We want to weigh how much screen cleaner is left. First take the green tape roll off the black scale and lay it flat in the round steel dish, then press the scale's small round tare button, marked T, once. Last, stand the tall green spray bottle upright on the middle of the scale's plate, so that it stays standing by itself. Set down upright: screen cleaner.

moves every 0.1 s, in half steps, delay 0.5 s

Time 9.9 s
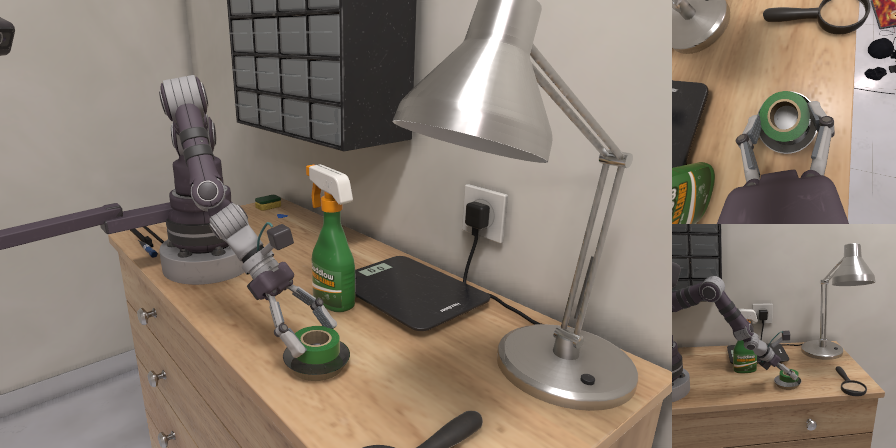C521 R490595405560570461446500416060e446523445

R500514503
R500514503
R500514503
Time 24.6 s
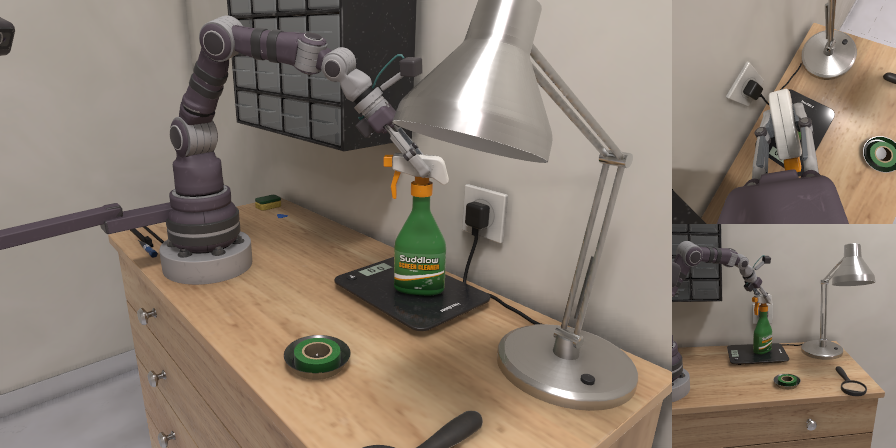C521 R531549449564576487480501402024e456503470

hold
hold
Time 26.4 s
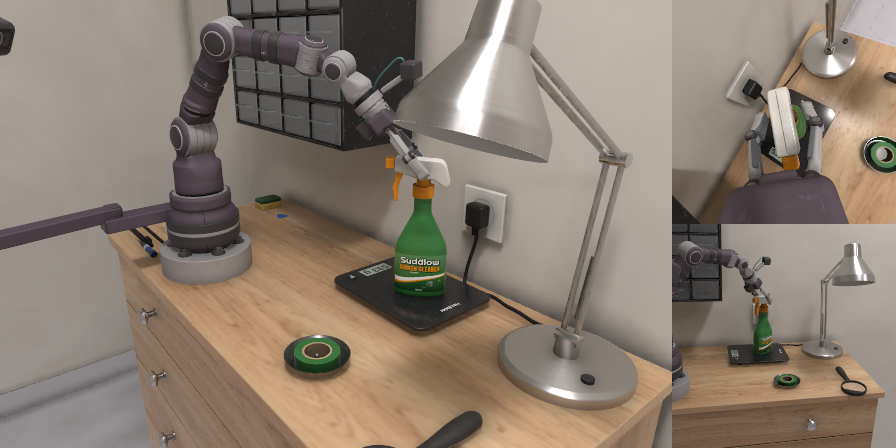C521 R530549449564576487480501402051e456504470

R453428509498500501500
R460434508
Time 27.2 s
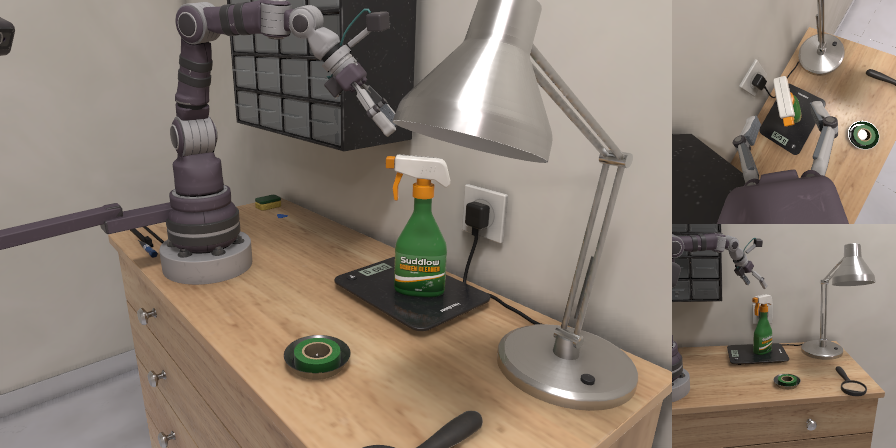C521 R518532451564576486479500402065e445497478

hold
hold
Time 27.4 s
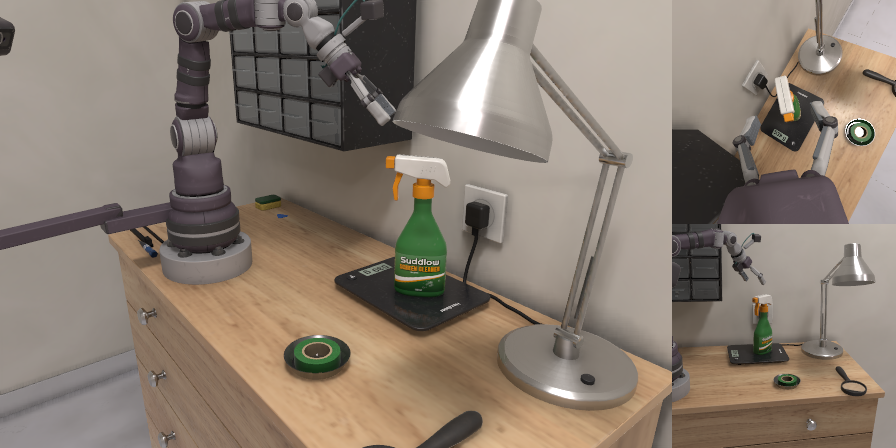C521 R517530451564576486479500402065e444497479

hold
hold
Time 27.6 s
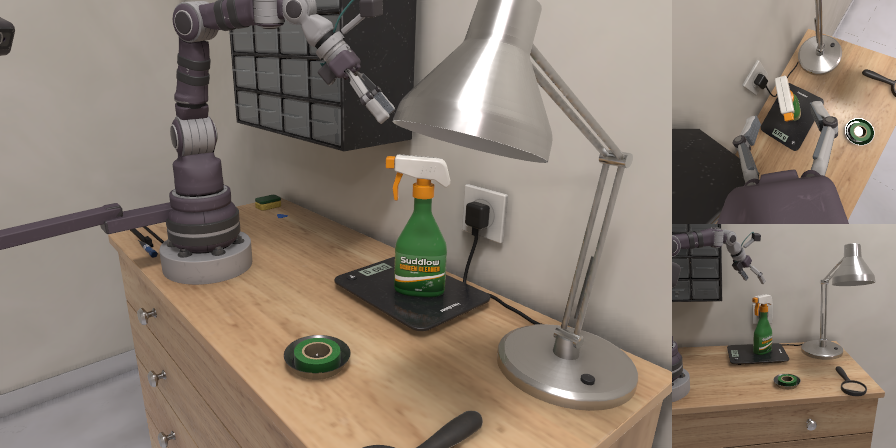C521 R517529452564576487480500402065e444497479

hold
hold
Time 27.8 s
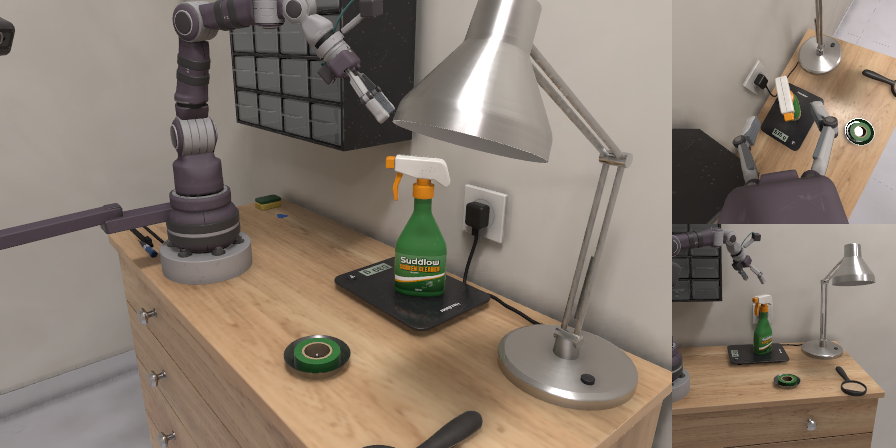C521 R517529452564576487480500402065e444497479

hold
hold
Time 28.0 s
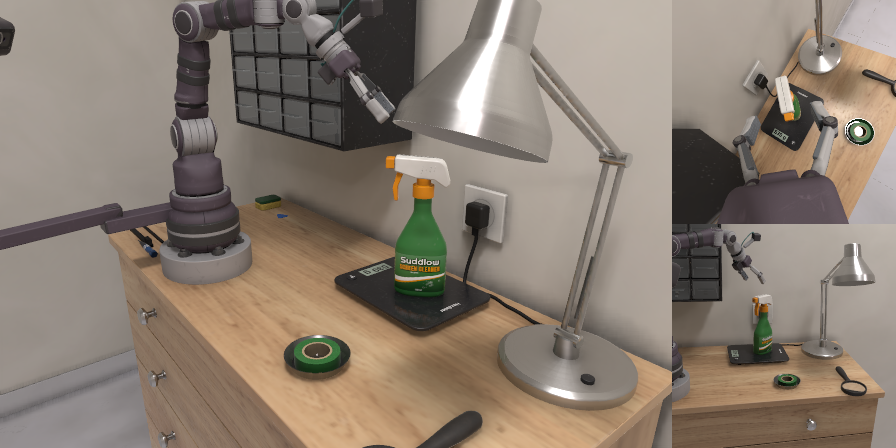C521 R517529452564576487480500402065e444497479

hold
hold
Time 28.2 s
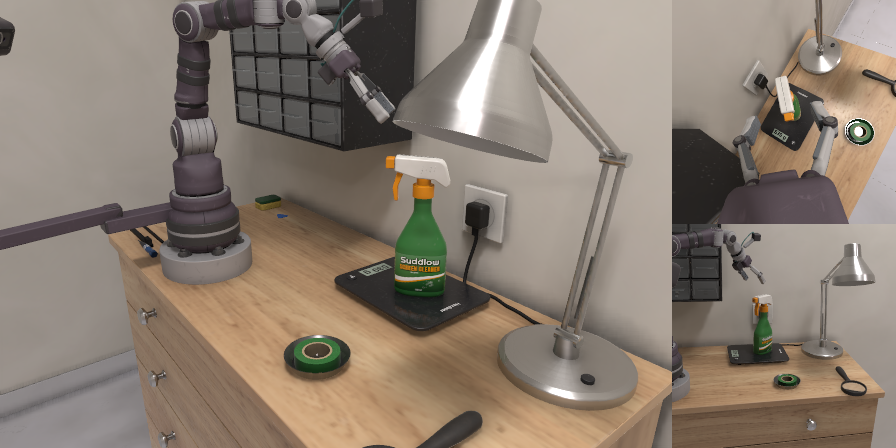C521 R517529452564576487480500402065e444497479

done
